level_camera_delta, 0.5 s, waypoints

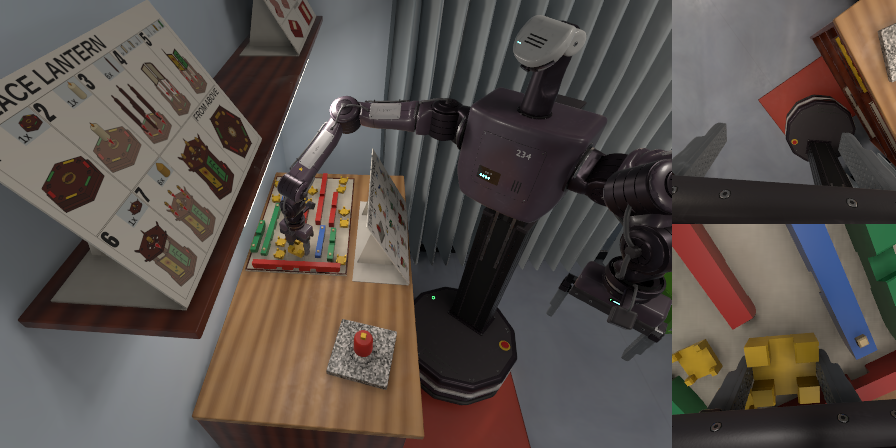R -161 968 882, 0 100 0, 86 0 -51, 57. L 417 573 322, 0 100 -1, -71 1 70, 110. Base. Camera 1806, -2 69 72, 100 3 0

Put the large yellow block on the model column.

R528441449500496500490 L501500500500500500500 B500500500
